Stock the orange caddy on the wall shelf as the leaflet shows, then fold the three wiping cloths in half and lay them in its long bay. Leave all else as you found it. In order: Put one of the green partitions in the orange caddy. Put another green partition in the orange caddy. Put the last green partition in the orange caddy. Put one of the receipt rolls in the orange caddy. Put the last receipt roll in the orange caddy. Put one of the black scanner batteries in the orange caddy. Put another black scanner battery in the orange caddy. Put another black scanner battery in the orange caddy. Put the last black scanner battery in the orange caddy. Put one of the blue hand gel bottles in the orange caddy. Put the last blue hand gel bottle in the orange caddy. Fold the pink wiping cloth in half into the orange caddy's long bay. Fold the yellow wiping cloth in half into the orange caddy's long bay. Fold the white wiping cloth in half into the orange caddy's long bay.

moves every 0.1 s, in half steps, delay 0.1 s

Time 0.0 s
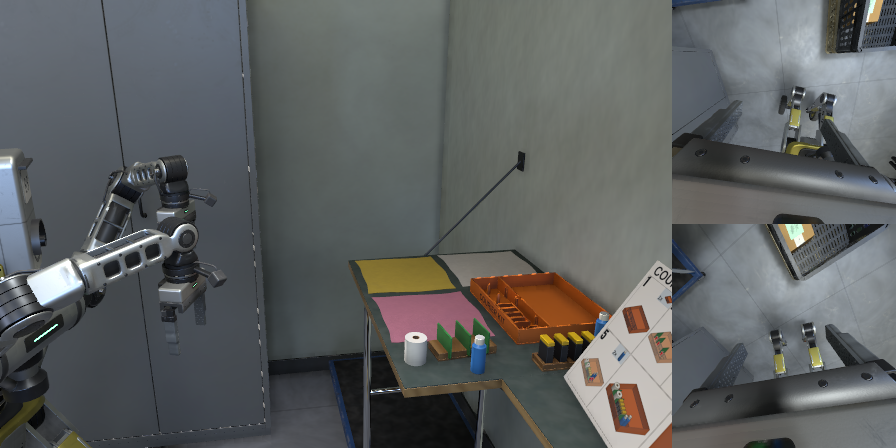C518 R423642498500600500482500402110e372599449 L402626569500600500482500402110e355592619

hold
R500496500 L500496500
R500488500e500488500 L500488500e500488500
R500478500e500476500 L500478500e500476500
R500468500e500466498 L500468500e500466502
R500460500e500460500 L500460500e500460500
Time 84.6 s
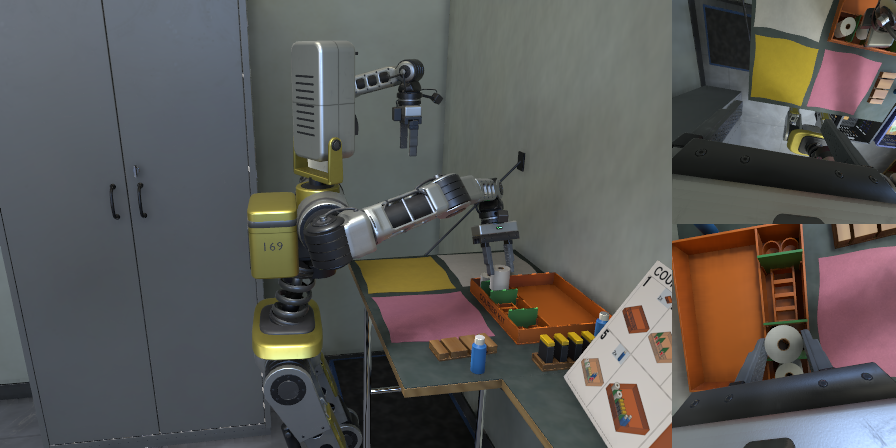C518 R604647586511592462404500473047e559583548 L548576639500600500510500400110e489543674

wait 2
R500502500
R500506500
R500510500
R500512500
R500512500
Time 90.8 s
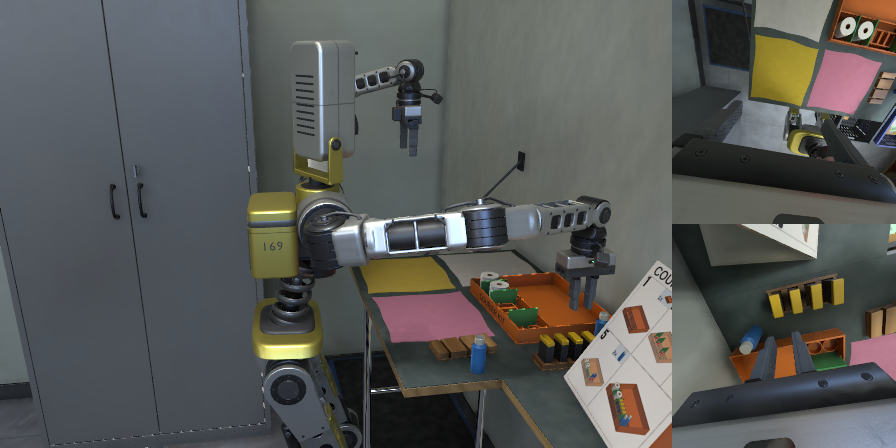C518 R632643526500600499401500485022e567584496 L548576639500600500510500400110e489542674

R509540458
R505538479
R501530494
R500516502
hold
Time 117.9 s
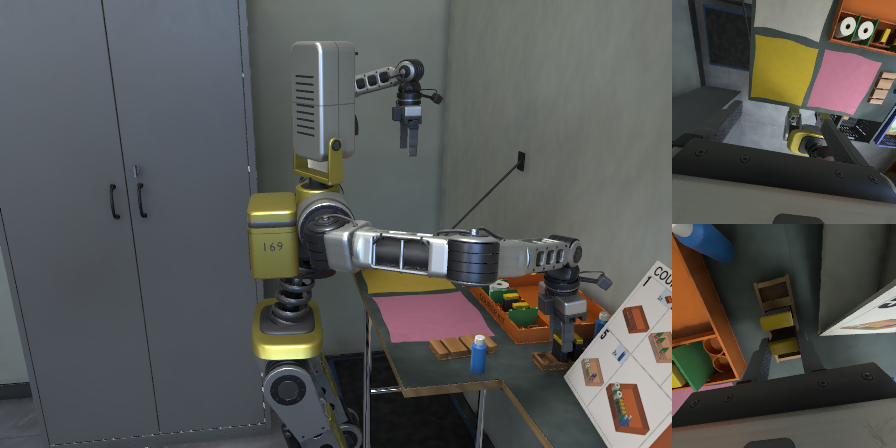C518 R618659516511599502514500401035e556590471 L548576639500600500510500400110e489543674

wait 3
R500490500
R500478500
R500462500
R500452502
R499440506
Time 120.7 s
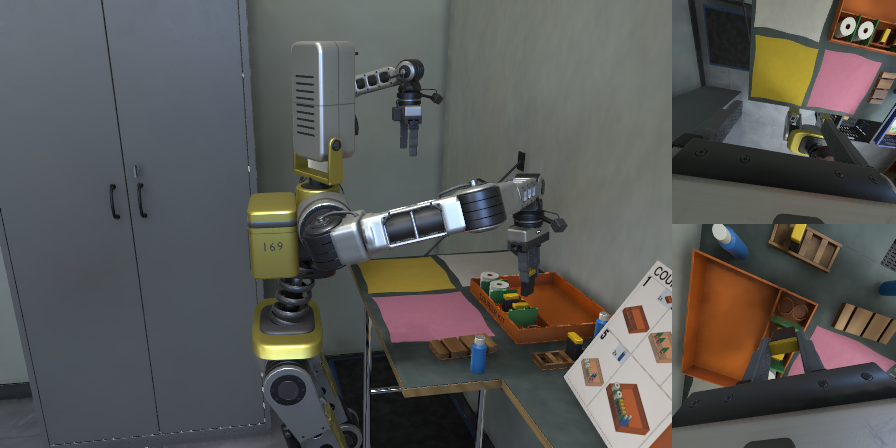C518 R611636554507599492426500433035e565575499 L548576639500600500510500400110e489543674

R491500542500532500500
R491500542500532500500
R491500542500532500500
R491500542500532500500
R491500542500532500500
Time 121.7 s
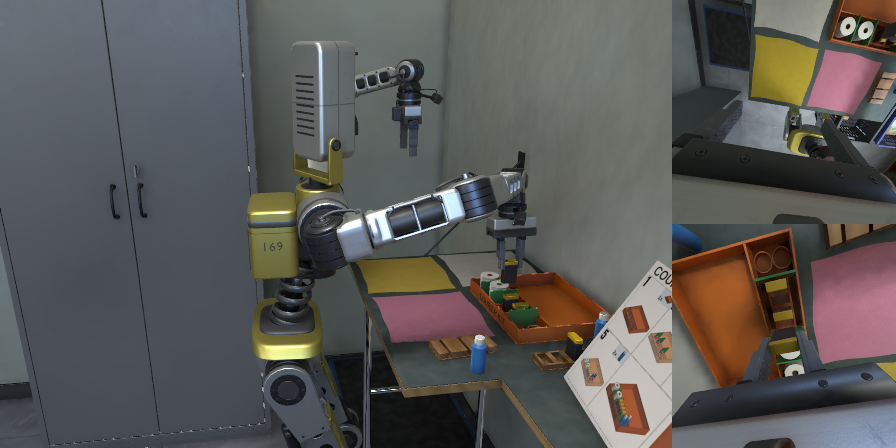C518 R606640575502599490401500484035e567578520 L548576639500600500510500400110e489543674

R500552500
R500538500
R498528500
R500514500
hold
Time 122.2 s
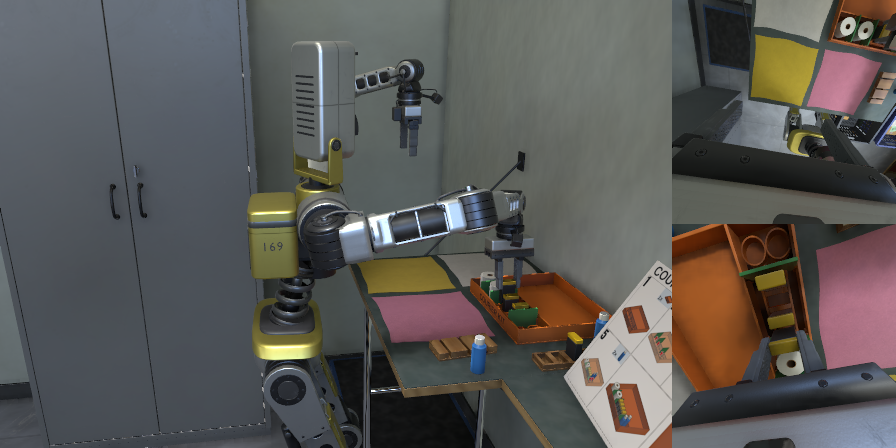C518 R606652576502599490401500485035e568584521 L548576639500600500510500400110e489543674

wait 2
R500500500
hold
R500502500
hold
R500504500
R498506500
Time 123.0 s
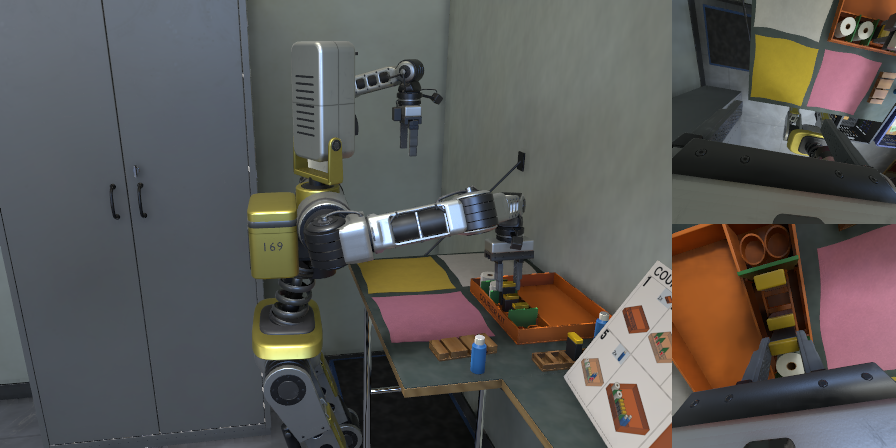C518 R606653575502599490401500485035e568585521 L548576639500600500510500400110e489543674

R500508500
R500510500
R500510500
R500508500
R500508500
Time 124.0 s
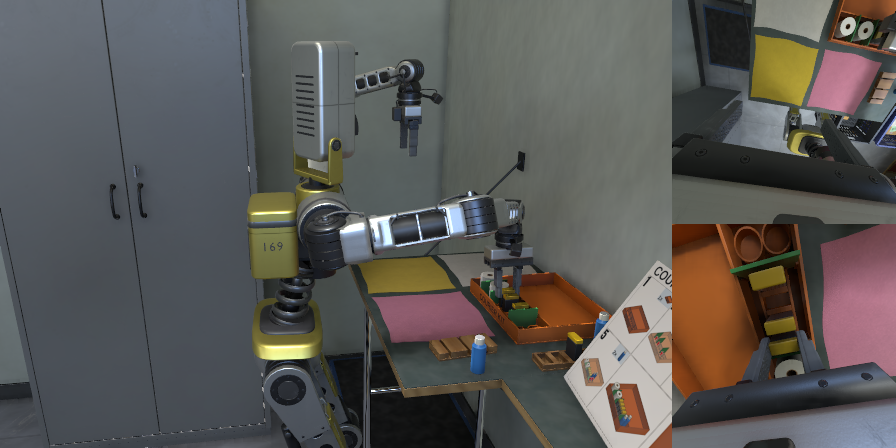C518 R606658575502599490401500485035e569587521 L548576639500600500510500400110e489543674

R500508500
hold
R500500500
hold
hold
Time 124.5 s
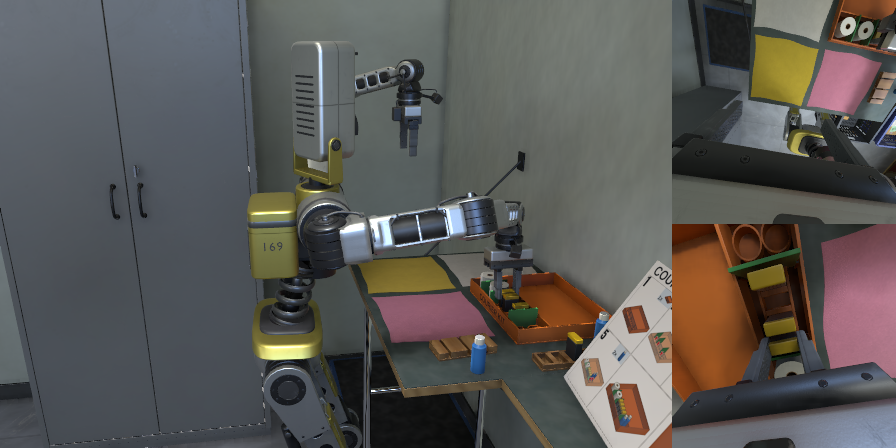C518 R606659575502599489401500485035e569588521 L548576639500600500510500400110e489543674

hold
hold
hold
R500500500500500500510
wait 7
R500490500
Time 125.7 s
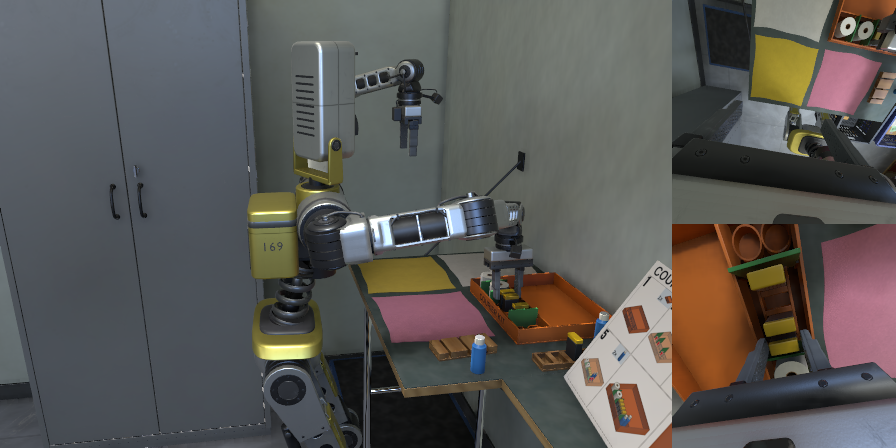C518 R606659575502599490401500485045e569588521 L548576639500600500510500400110e489543674

R500478500
R500464500
R500454498500498500500
R504448487500490498500
R507452475497482496500
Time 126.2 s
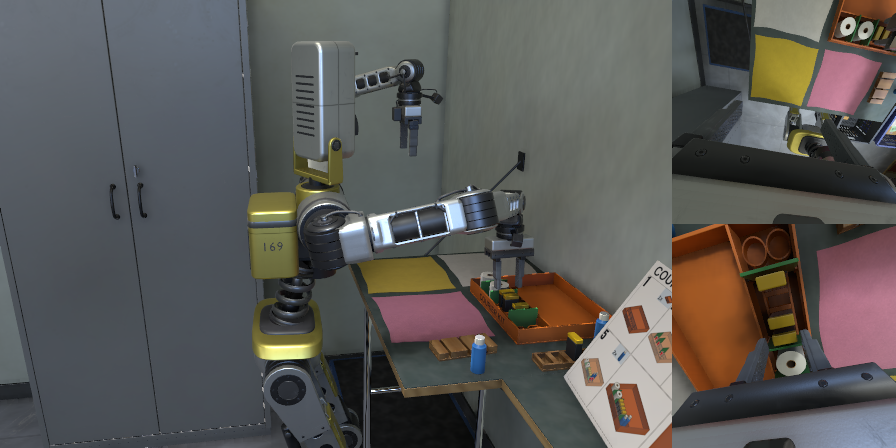C518 R606650575502599490401500484045e568584520 L548576639500600500510500400110e489543674

R510470466496476497500
R511488462496470497500
R513498458495468495500
R515498458495468495500
R513498460497468496500
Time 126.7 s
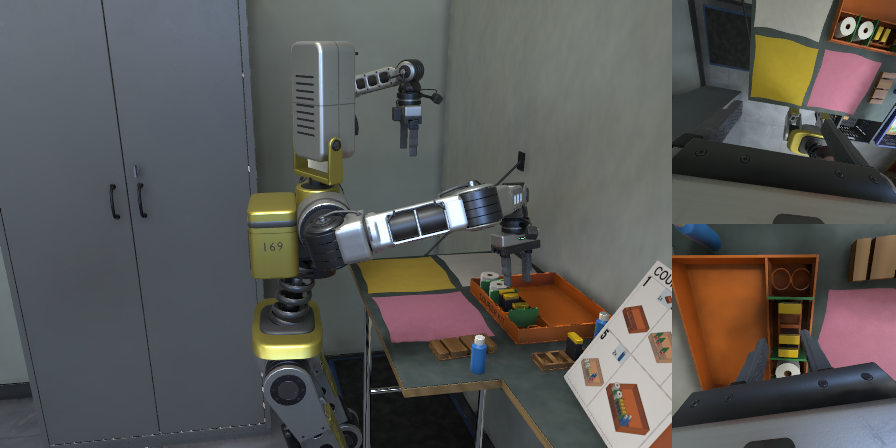C518 R609645565510599488409504459045e567579512 L548576639500600500510500400110e489543674

R513498460497468496500
R513498460495468495500
R513498460495470495503
R513498460495470495500
R513498460495468495500
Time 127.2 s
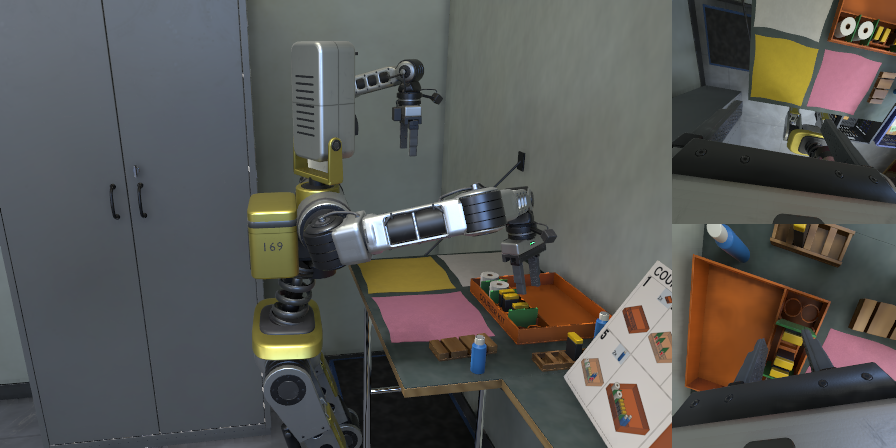C518 R613644554518598488425506434048e566578501 L548576639500600500510500400110e489543674

R513498460497468494500
R513498460497468496500
R511498460496470497500
R511498460495470495500
R513498460495468495500
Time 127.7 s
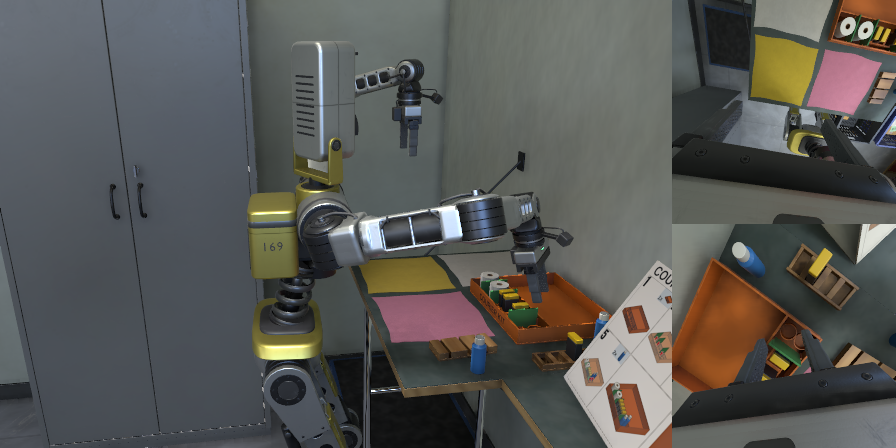C518 R616644543525596491448506415048e563578490 L548576639500600500510500400110e489543674

R513498460495468495500e483494464
R511498462495468495500e483498464
R513498462497470494500e483504462
R513498462497470496500
R513498460496468497500
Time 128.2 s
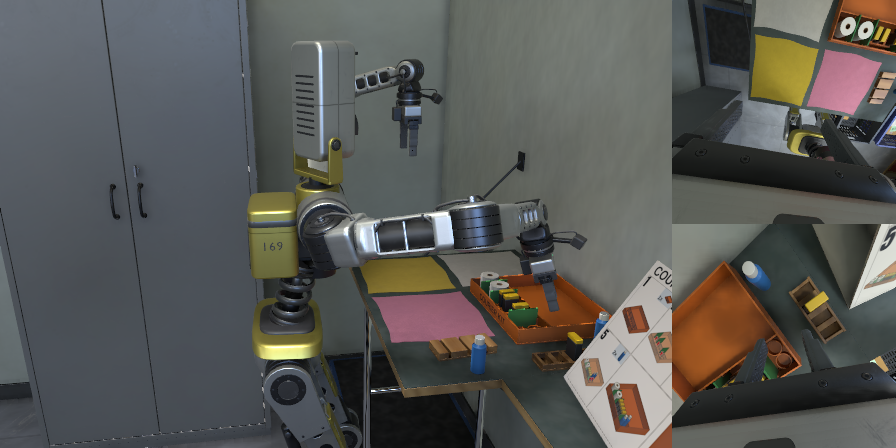C518 R620643533532595497476505403048e559578479 L548576639500600500510500400110e489543674

R511498460495468495500
R511500460495468495500
R513502460495468495500
R515510462497470494500
R520532465497478496500
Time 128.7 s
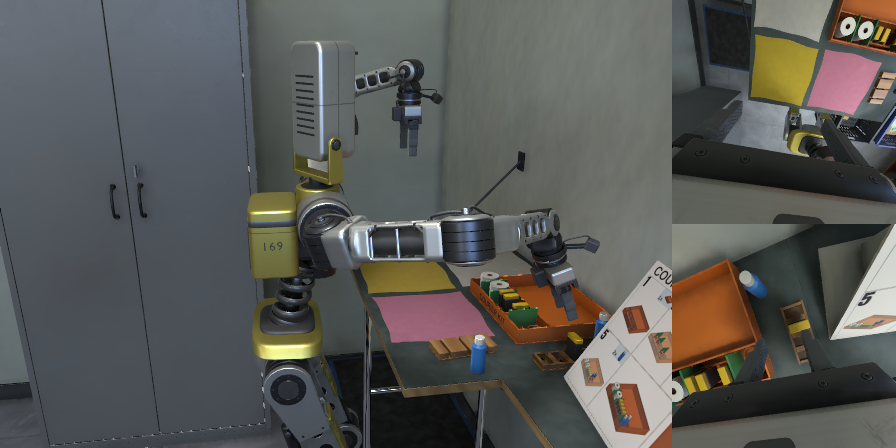C518 R623643522536593503506501400048e554581470 L548576639500600500510500400110e489542674

R523552473498488498500
R518556483498494500500
R509550495500498500500
R502540500
R498530500
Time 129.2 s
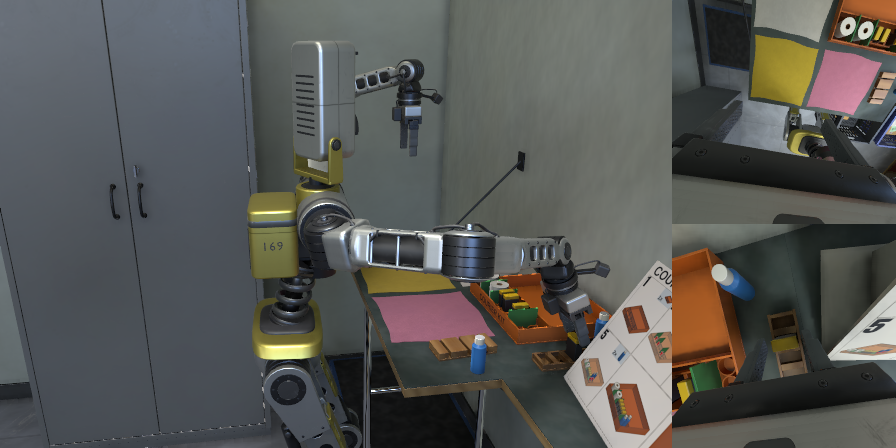C518 R627656517537593506515500401048e554587468 L548576639500600500510500400110e489542674

R500514500
hold
R500500500
hold
R500500500500500500493
hold
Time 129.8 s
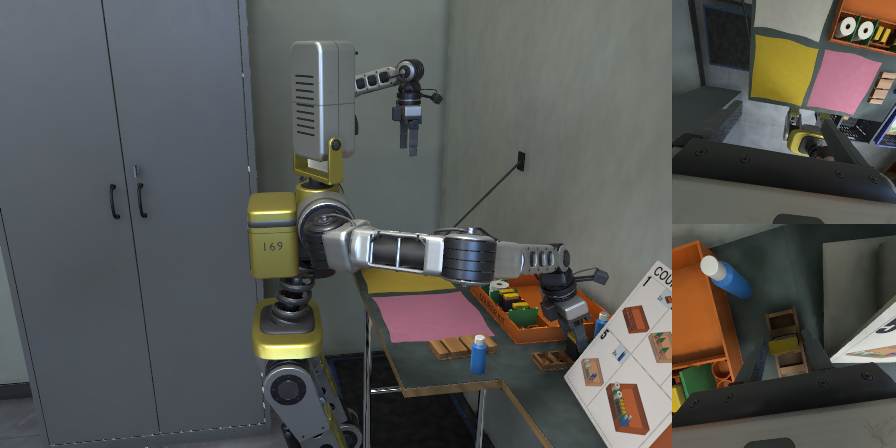C518 R627659517537593506515500401046e554589468 L548576639500600500510500400110e489542674

R500500500500500500493
hold
R500500500500500500493
hold
hold
R500500500500500500504
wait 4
R500490500
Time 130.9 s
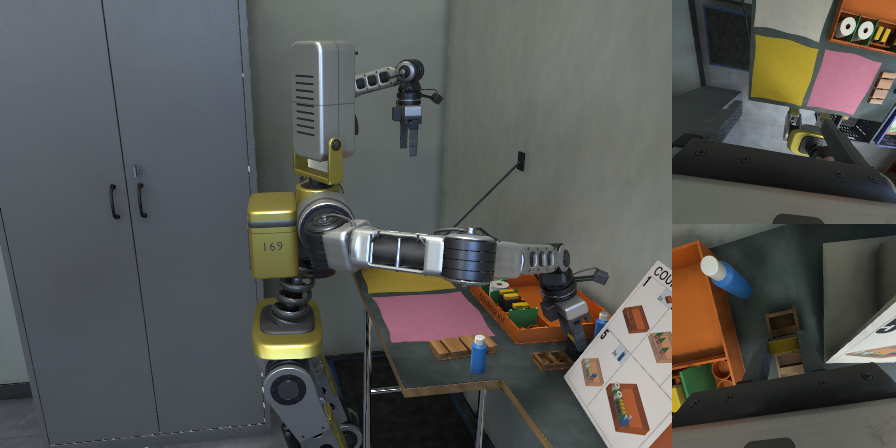C518 R627659517537593506515500401035e554589468 L548576639500600500510500400110e489542674

R500476500
R500460500
R498450502e494474499
R499436506
R498430512500502500500
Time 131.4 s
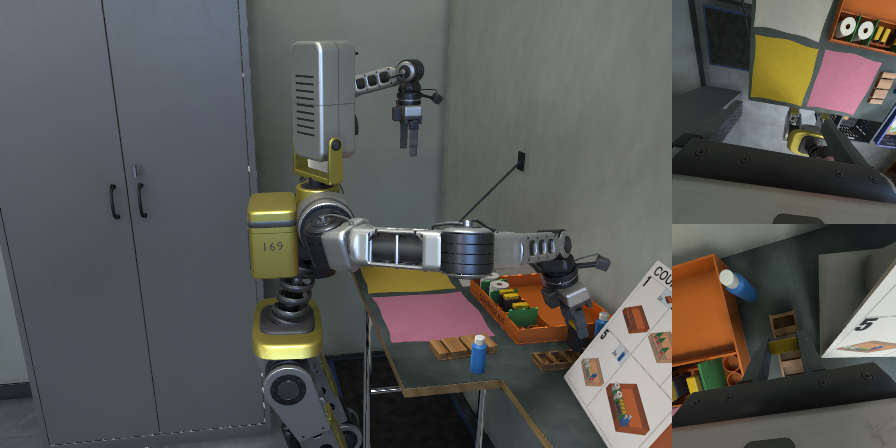C518 R627649517537593506515500401035e553585467 L548576639500600500510500400110e489543674

R495436523500512500500
R492450531500524500500
R488470534500532500500
R488486534500534500500
R488496532500534500500
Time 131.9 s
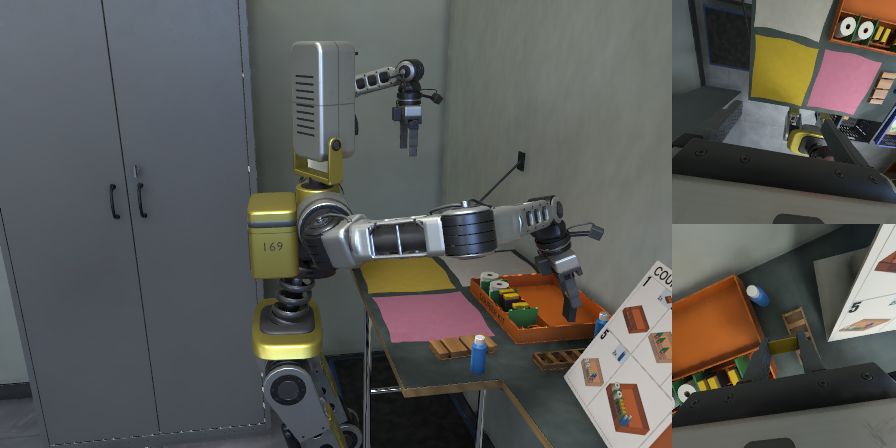C518 R625636524538593499496500400035e554578472 L548576639500600500510500400110e489543674

R488498532500534500500
R486500532500534500500
R486500530500534500500e515484540
R488500530500534500500
R486500532500534500500
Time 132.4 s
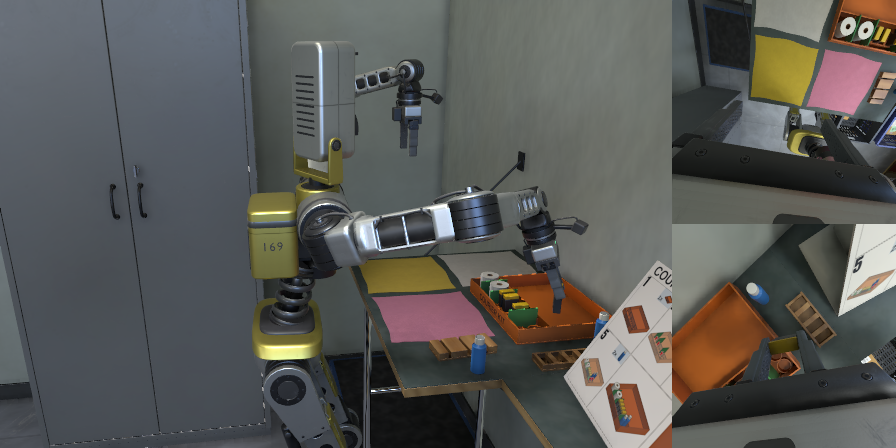C518 R621636533535593487465500406035e559575482 L548576639500600500510500400110e489543674

R486500532502534500500
R486500532502534500500
R486498532500534500500
R486498532500534500500
R486500532500534500500
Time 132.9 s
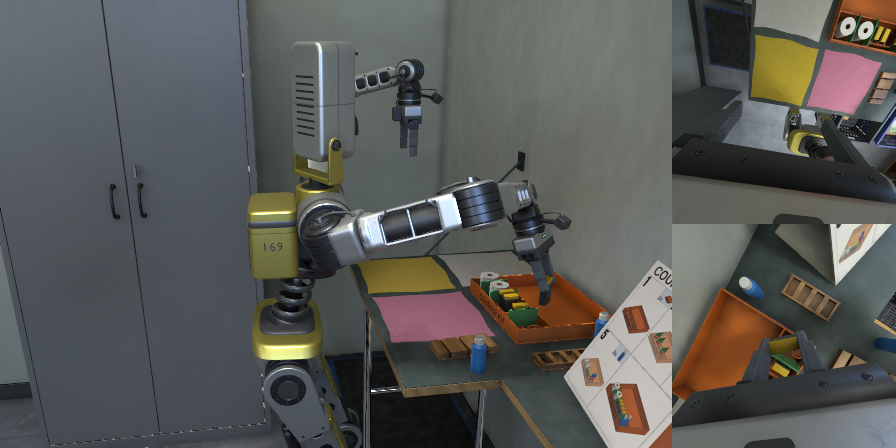C518 R617636542529593476437500423035e563573493 L548576639500600500510500400110e489543674

R484500532500534500500
R486500532500534500500
R486500532500534500500
R486500532500534500500
R484498532500534500500
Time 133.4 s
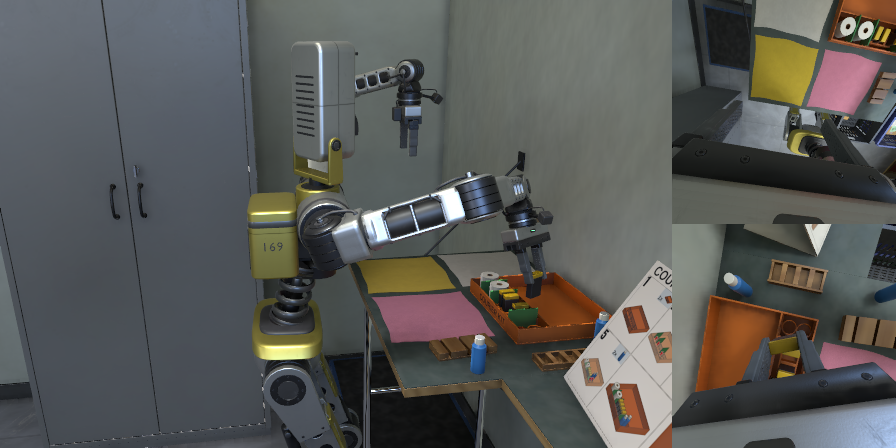C518 R613636550520593468415500447035e565573505 L548576639500600500510500400110e489543674

R484500534500534500500
R484500534500534500500
R484504534500534500500
R486510530502532500500
R491536521502522500500
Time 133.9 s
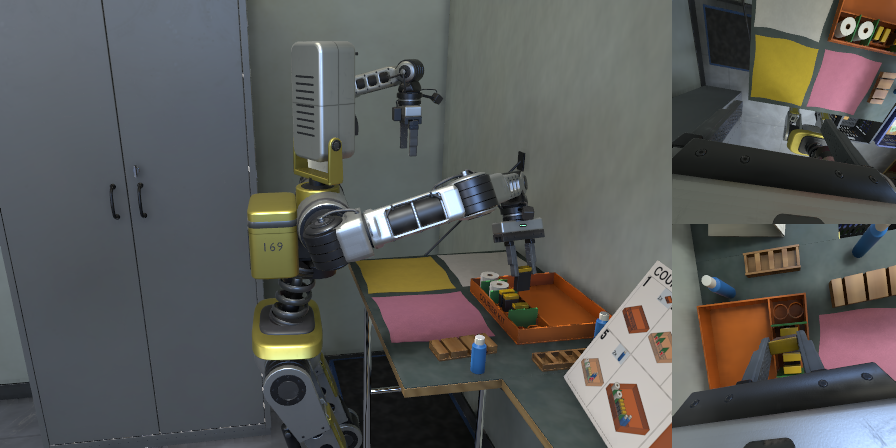C518 R609636559509593463403500477035e566575518 L548576639500600500510500400110e489543674

R496560513500512500500
R499564504
R500554500
R498540500
R498530502
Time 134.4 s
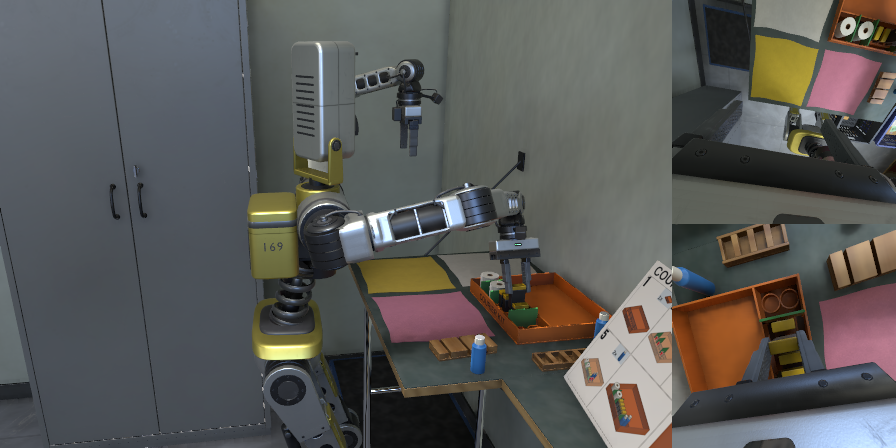C518 R608650562506593463401500485035e568583522 L548576639500600500510500400110e489543674

R500516500
hold
hold
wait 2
R500500502
hold
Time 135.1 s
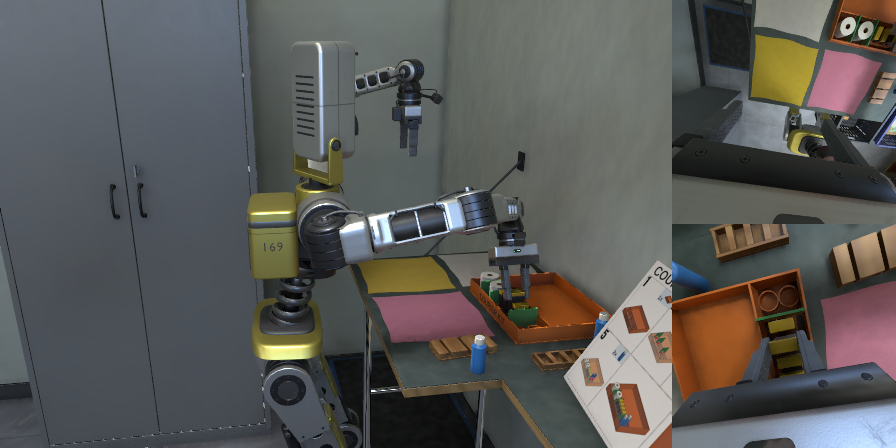C518 R608653562506593463401500485035e568585522 L548576639500600500510500400110e489543674

R498502502
R498504500e499492504
R500506500e499494504
R500506500e500502502
R500508500500502500500
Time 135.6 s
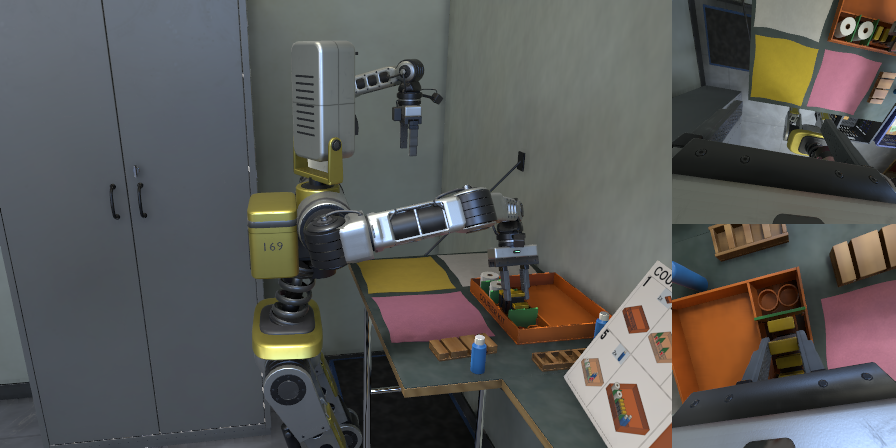C518 R608654562506593463401500485035e568584523 L548576639500600500510500400110e489542674

R500510500
R500500500500500500500
hold
hold
hold
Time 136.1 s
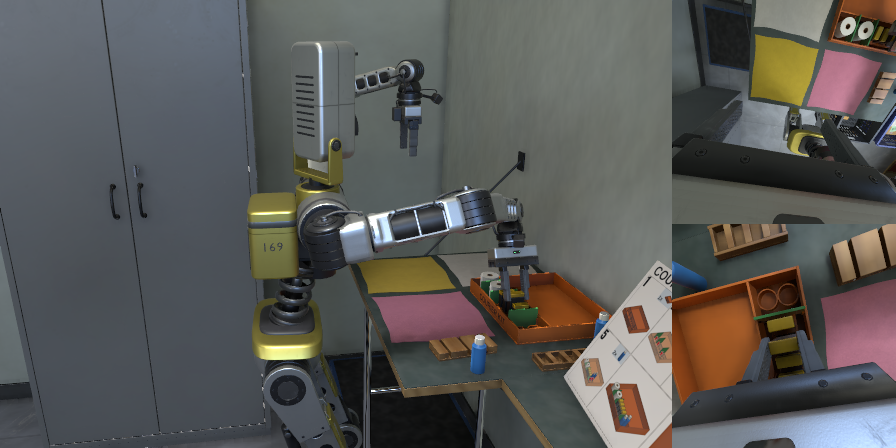C518 R608654562506593463401500485035e568585523 L548576639500600500510500400110e489543674

L500500500
hold
hold
R500498498
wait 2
R500500500
R500504500
R500506500
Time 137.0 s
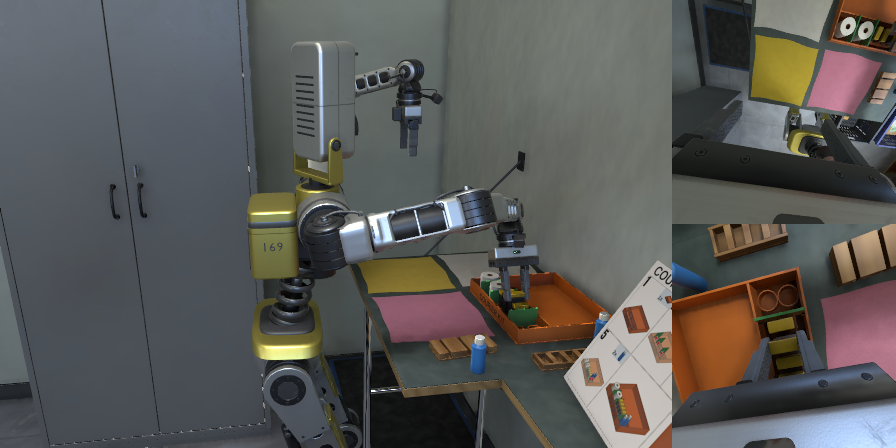C518 R608654562506593463401500485035e568585523 L548576639500600500510500400110e489543674

R500508500
R500508500
R500510500
R500508500
R500508500
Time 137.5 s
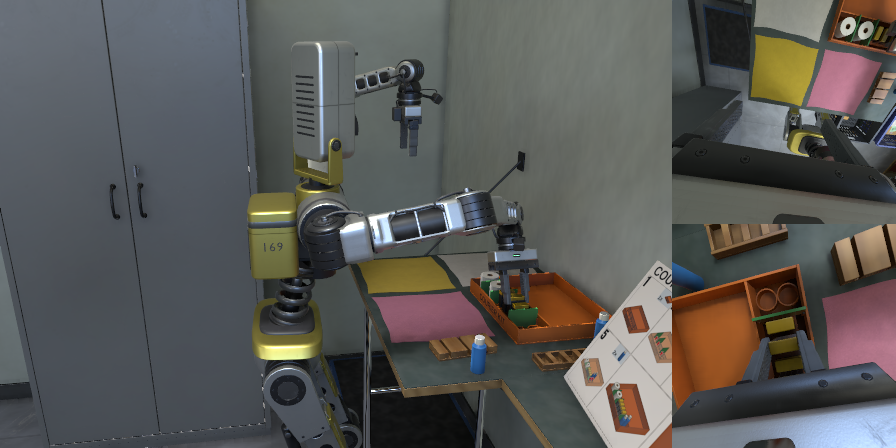C518 R608657562506593463401500485035e568586523 L548576639500600500510500400110e489543674

R500508502
R500508502
R500508500
R500508500
R500506500
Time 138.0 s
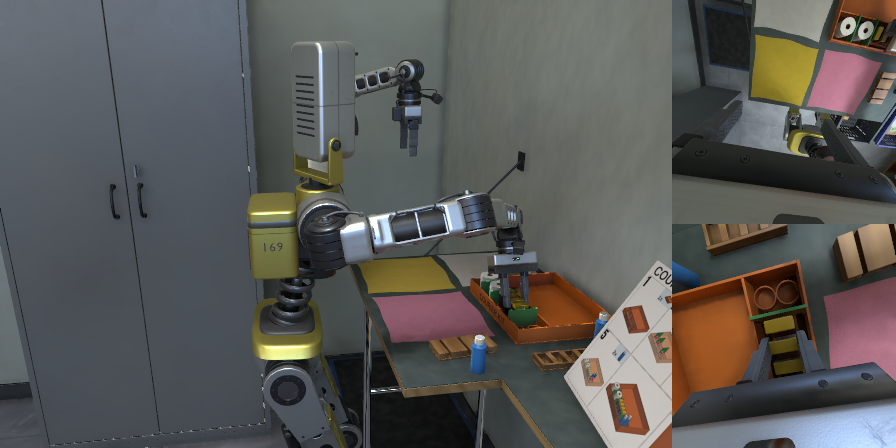C518 R608659562506593463401500485035e568587523 L548576639500600500510500400110e489543674

hold
hold
R500500500
hold
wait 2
R500500500500500500510
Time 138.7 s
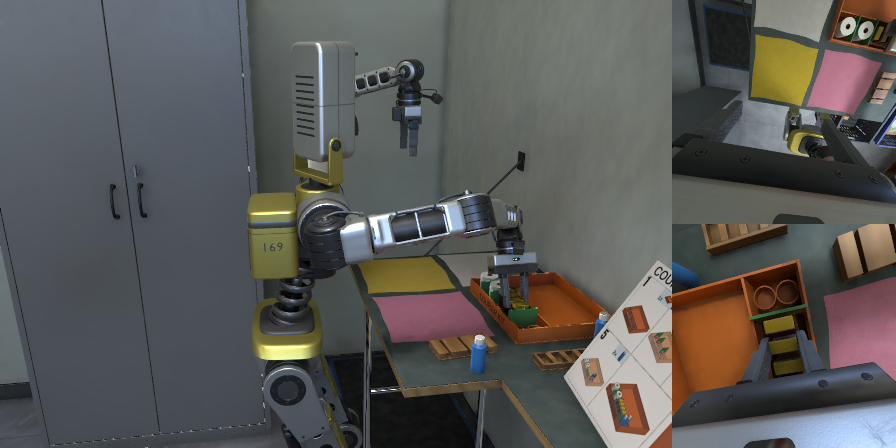C518 R608659562506593463401500485035e568587524 L548576639500600500510500400110e489543674

hold
hold
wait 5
R500492500
R500480500
R500466500
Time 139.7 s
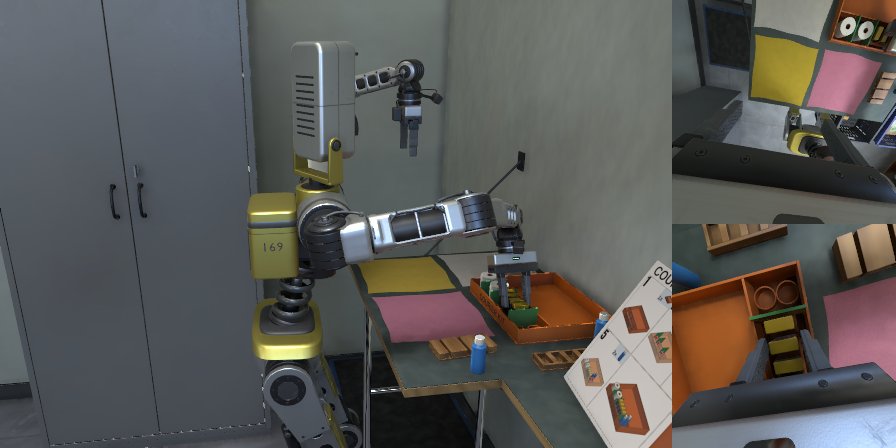C518 R608658562506593463401500485045e568587523 L548576639500600500510500400110e489543674

R502454498
R507446493500492500500
R515446490500482500500
R520464485500474502500
R526482480500470502500
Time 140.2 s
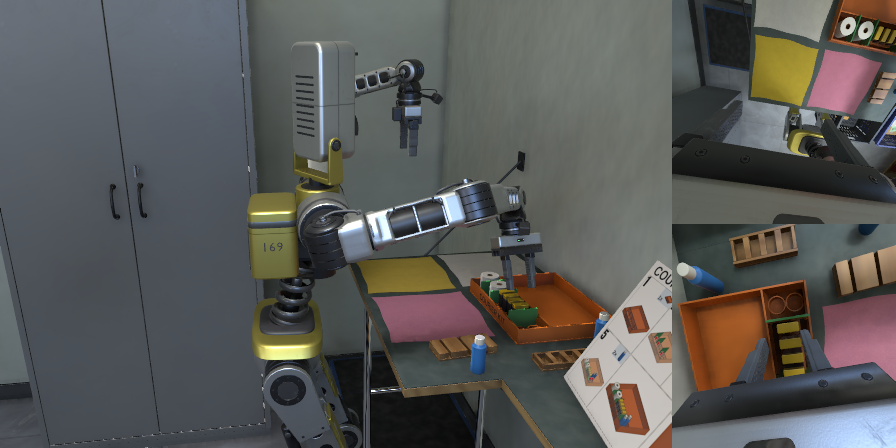C518 R610645560509593464403500476045e567580521 L548576639500600500510500400110e489543674

R527492478502468502500
R528496480502468500500
R528496480500468500500
R528496480500468502500
R526496480500468502500
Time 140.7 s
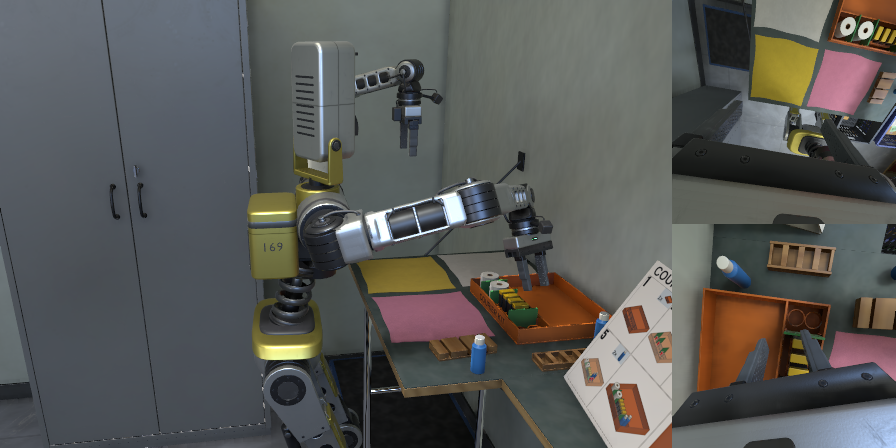C518 R618643555518593469414499449045e567578514 L548576639500600500510500400110e489543674

R526498480500468502497
R528496480500468500500
R526496480502468500500
R526496482502468502500
R526496482500468502500
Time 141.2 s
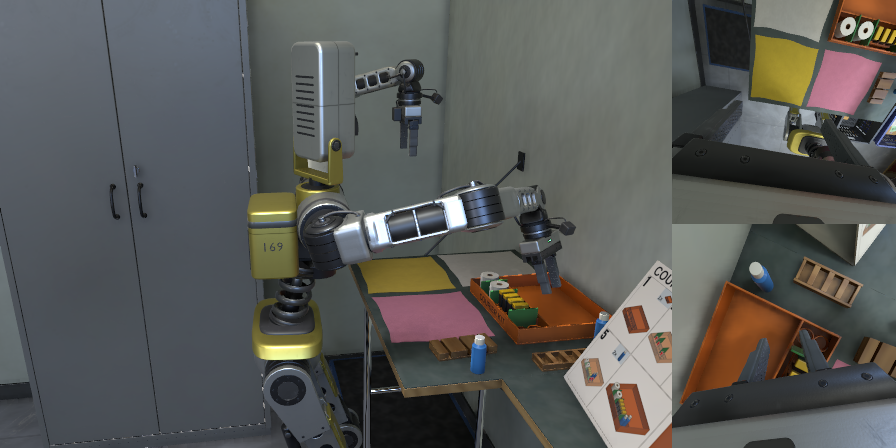C518 R625642550526594476434499425042e567578507 L548576639500600500510500400110e489543674

R528498480500470502500
R526498480500470502500
R526496480500468500500
R526494482502468500500
R526496482502468502500
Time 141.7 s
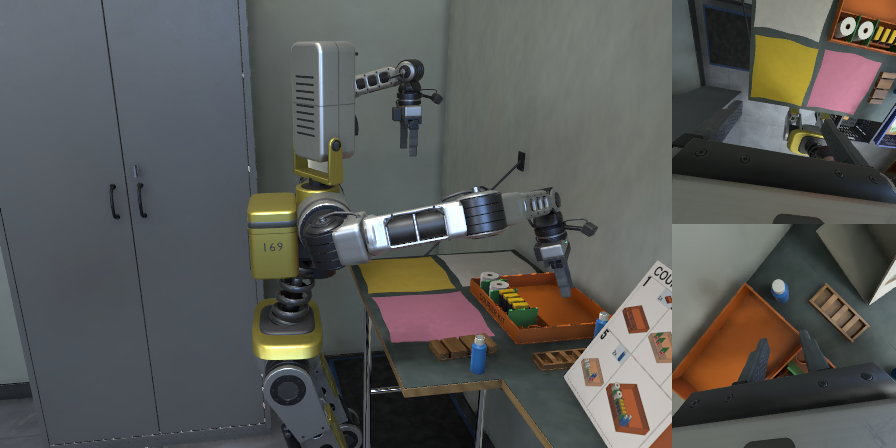C518 R632641544530594485458499409042e567580501 L548576639500600500510500400110e489543674

R526496480500468502500
R526496480500468500500
R524496481500468500497
R524498483500468502497
R526498482500468502500
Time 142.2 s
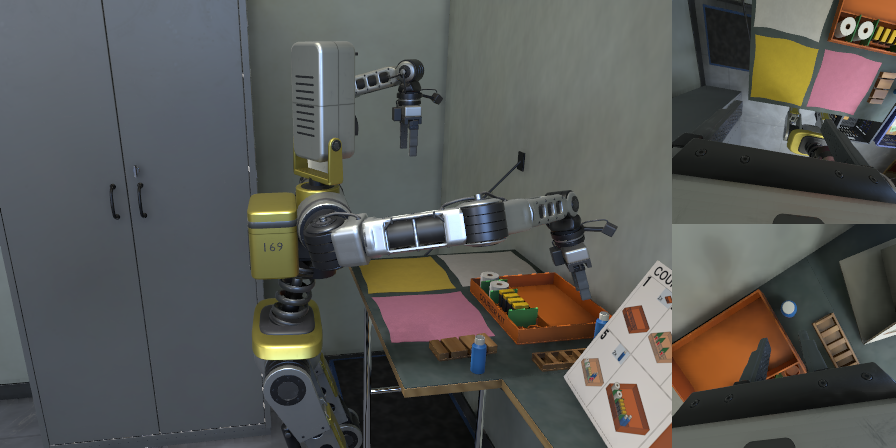C518 R639640540532595495488499401039e566582496 L548576639500600500510500400110e489543674

R528502480502468502500
R530508480502468500500
R530522486500478500500
R531532492500488500500
R524532497
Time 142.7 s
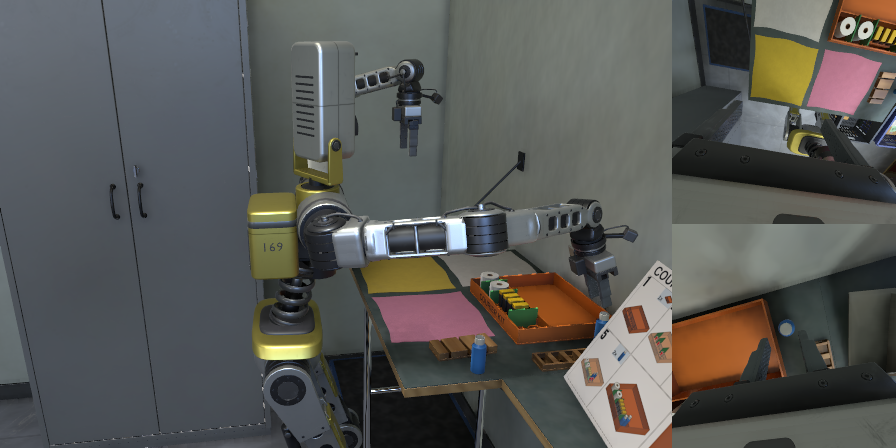C518 R647643535531595504513500401039e567587496 L548576639500600500510500400110e489543674

R516526498
hold
R502504502
hold
R500500500
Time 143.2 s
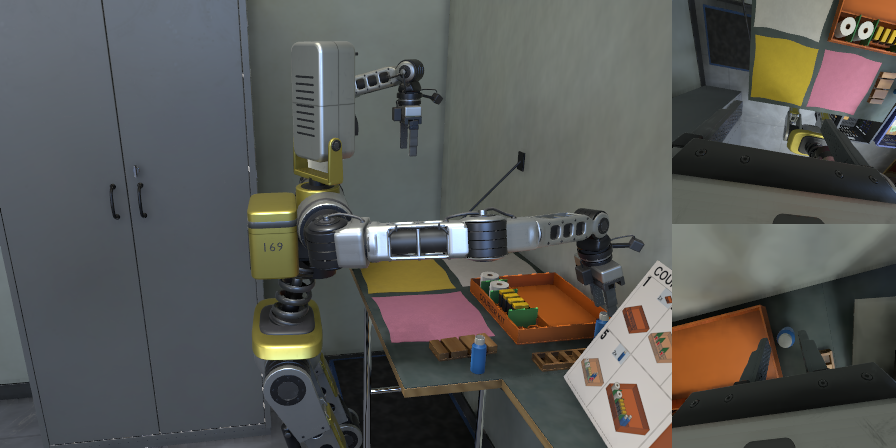C518 R650647535531595505514500401039e568591500 L548576639500600500510500400110e489543674

R500502500500500500497
R500510500
R500520500
R500524498500500500497
R500524498
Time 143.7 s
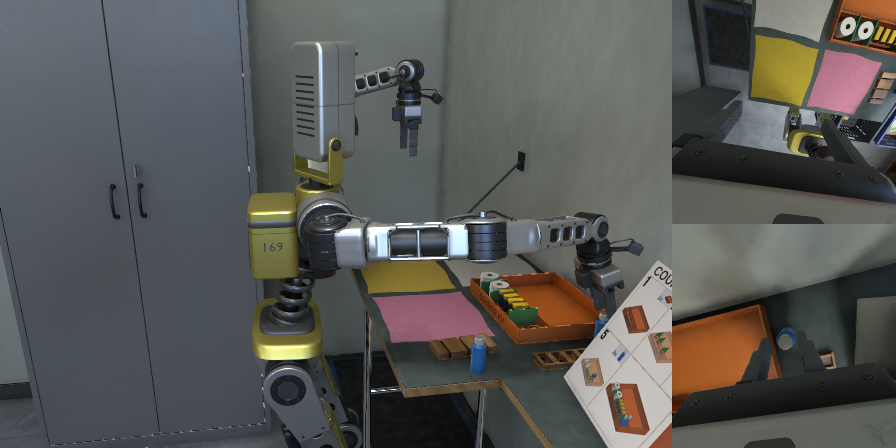C518 R650650535531595505514500401033e568592500 L548576639500600500510500400110e489543674

R500514500
R500504500
hold
hold
R500500500500500500495
hold
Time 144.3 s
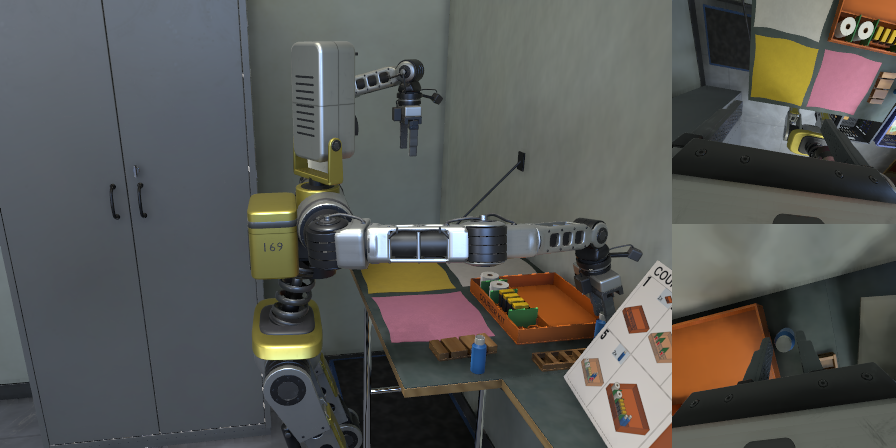C518 R650653535531595505514500401033e568593499 L548576639500600500510500400110e489543674

R500500500500500500495
hold
R500500500500500500495
hold
R500500500500500500495
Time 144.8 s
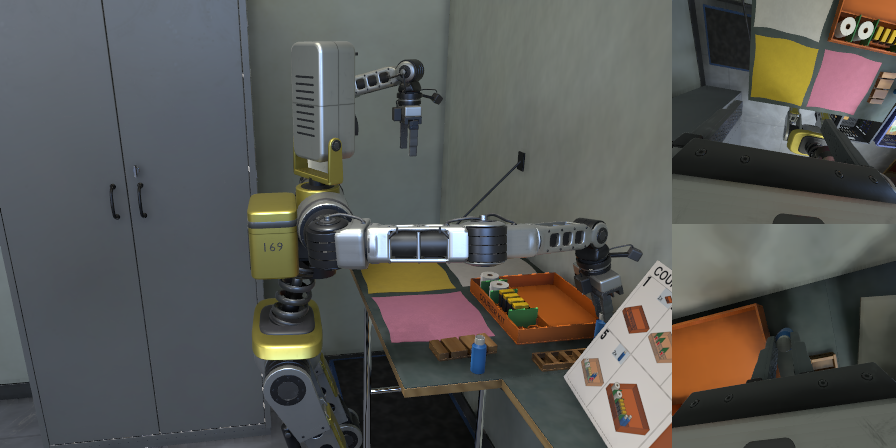C518 R650653535531595505514500401019e568593499 L548576639500600500510500400110e489543674

hold
R500500500500500500495
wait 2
R500492500
R500480500
R500468500
R498460500
R498450500
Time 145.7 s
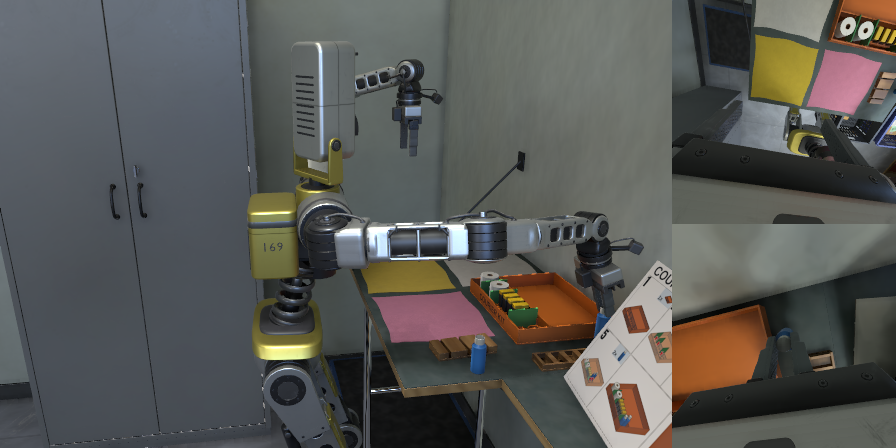C518 R650648535531595505514500401019e568591499 L548576639500600500510500400110e489543674

R496440501
R483446506
R467458510e488464473
R453478512
R444492516
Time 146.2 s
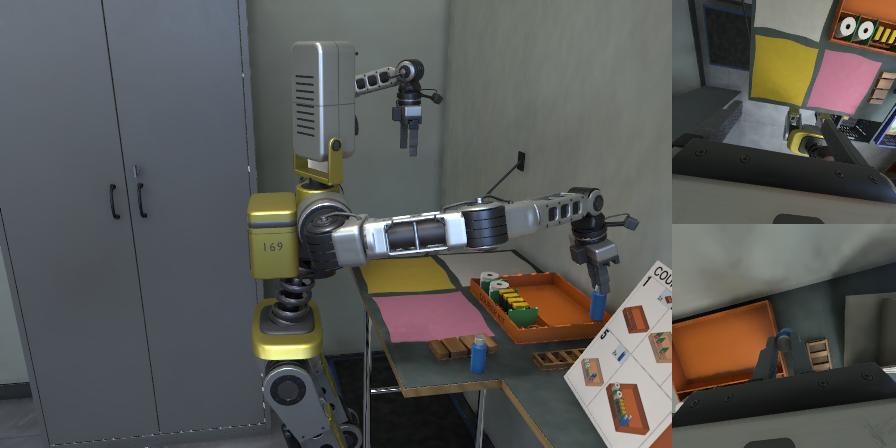C518 R644635536531595505514500401019e566584496 L548576639500600500510500400110e489543674

R440500518
R438500518
R438500518
R440500518
R440502518
